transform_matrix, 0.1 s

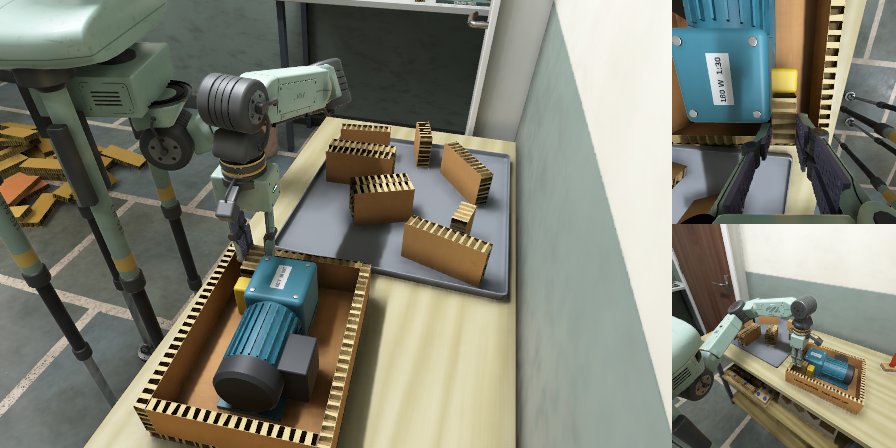R 477 -338 1004, 1 0 -100, -99 16 -1, 30. Base. Camera 630 -869 1490, -4 77 -63, 100 4 0
matrix: -0.164 -0.986 0.005 0.477 -0.986 0.164 -0.004 -0.338 0.003 -0.006 -1.000 1.004; gripper: 0.030
base: 0.000 0.000 0.000

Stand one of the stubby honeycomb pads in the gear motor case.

gripper: 0.043
